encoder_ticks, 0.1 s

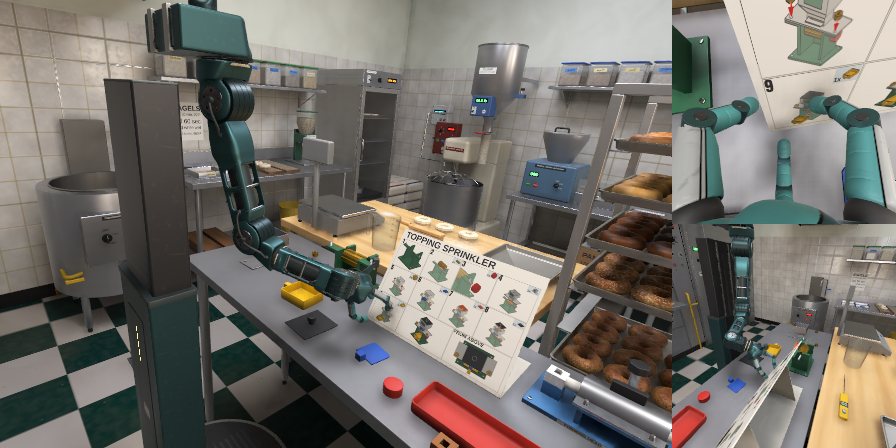R joints 66 7 73 69 -90 42, 403 -268 51, 66 -10 -75, -50 -80 -34, 67, tips 0 -42 152, 36 21 153, -36 21 153. Torso joints 837. Base. Camera -368 -886 634, 65 69 -32, 74 -67 6
2796,2130,2883,2830,1024,2528,67,0,-42,152,36,21,153,-36,21,153,837,0,0,2048

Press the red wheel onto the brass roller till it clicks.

2765,2142,2862,2838,1071,2536,68,0,-42,152,37,21,153,-36,21,153,837,0,0,2048
